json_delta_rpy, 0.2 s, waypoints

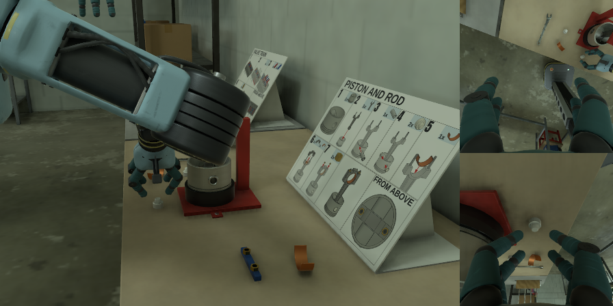R 386 48 55, 16 44 -88, -94 34 0, 39, tips 19 -27 131, 19 28 131, -19 27 131, -19 -27 131. L 377 346 422, 0 0 -100, 0 -100 0, 112, tips 19 66 131, 19 -66 131, -19 -66 131, -19 66 131. Base. Camera 76 -741 416, 51 80 -33, 84 -54 0

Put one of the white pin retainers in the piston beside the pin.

{"right": {"position": {"x": 0.9, "y": -1.1, "z": -1.3}, "rotation": {"roll": 0.0, "pitch": -0.1, "yaw": -0.1}, "thumb": {"thumb_x": 0.0, "thumb_y": 0.3, "thumb_z": 0.0}, "middle": {"middle_x": 0.0, "middle_y": 0.6, "middle_z": -0.4}, "ring": {"ring_x": 0.0, "ring_y": 0.9, "ring_z": -0.1}}, "left": {"position": {"x": 0.1, "y": 0.3, "z": -0.2}}, "base": {"forward": 0.0, "left": -0.7, "turn_left": 0.0}}
